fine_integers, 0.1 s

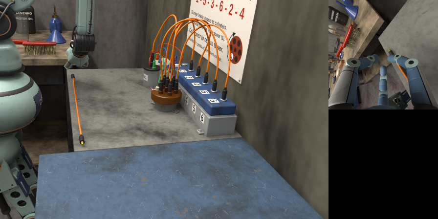R 248 250 88, -13 80 -58, 16 -56 -81, 24, tips 0 -20 147, 17 10 146, -17 10 146. Base. Camera 192 -1217 552, 30 86 -42, 95 -29 8
24840,25003,8818,-21786,-2443,507,2441,0,-2037,14660,1714,1038,14637,-1738,1029,14614,0,0,0

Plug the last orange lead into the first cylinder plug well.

24578,26418,5932,-21757,-827,115,2491,0,-2060,14669,1654,978,14634,-1691,971,14622,-4,0,0
